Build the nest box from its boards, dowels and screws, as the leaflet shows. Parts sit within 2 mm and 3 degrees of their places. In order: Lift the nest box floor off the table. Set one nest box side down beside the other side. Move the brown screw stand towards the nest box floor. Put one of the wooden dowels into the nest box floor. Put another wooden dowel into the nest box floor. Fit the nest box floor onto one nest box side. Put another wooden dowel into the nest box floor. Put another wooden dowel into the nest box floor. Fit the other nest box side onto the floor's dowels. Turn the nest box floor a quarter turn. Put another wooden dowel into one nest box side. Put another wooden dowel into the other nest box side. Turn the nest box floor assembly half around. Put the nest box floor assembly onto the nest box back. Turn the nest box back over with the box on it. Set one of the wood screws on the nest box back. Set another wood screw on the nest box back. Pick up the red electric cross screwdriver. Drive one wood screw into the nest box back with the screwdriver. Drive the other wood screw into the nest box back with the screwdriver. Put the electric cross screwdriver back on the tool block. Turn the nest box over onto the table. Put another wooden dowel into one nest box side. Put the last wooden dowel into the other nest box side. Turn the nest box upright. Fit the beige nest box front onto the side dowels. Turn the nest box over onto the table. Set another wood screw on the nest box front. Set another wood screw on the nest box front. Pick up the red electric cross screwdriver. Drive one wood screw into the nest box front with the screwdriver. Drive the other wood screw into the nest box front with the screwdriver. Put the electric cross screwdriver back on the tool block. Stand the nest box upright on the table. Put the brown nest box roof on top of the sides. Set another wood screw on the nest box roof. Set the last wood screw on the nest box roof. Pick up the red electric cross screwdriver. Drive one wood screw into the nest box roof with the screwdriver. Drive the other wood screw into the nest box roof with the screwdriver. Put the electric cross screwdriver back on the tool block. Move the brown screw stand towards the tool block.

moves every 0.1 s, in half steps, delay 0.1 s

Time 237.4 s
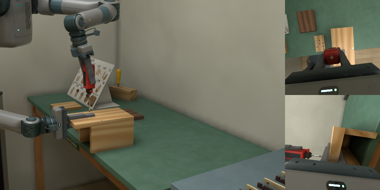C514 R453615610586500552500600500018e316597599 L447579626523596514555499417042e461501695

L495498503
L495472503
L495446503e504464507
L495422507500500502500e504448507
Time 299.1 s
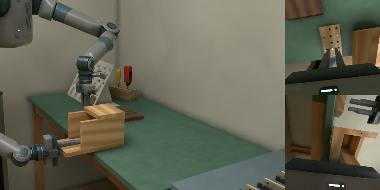C514 R444645604585501552501400500018e317595575 L437630655500600500554500416020e457531732

Re504502507
Re503502505
Re503502505
Re503502505
Re503502505
Re503502505 L498500500
Re503502505
Re503502505
Re503502505 L498498500
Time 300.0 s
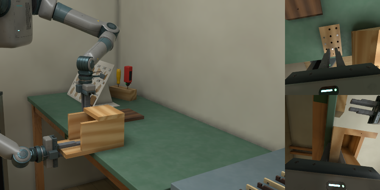C514 R444645604585500552500400500018e317595575 L437631655500600500554500416020e457532732

Re503502505
Re505500505
Re503502505
Re503502505
Re501502506
Re501502506 L497506503
Re501502506 L497518503500498498500
Re501502506 L497530503
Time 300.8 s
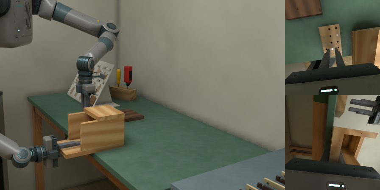C514 R444645604585500552500400500018e318595575 L437632655500600500554500416020e456532731

Re501502506 L497536503
Re501502506 L498530502
Re501502506
Re501502506
